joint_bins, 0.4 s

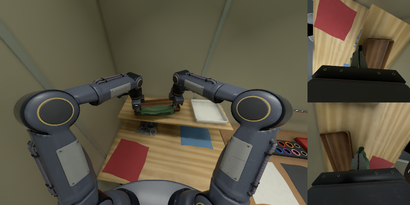R joints -12 32 7 78 -25 71 -72, 542 -135 363, 12 2 -99, -98 -12 -13, 2. L joints -22 30 1 82 -24 70 -53, 514 99 363, 12 2 -99, 99 11 12, 3. Torso joints 595. Base. Head 0 42. Camera 57 0 835, 74 0 -67, 0 -100 0

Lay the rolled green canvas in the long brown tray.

130 141 127 108 125 124 123 0 131 140 127 110 124 123 124 1 128 128 128 128 128 128
